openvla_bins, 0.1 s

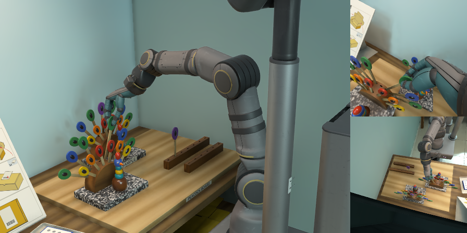R -184 14 1412, -19 98 6, -77 -19 61, 3, tips 13 32 104, 17 48 105, 3 48 104. Base. Camera 717, -2 -94 -35

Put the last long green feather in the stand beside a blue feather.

128 129 128 128 128 128 0 128 128 128 128 128 128 128 128 128 128 128 128
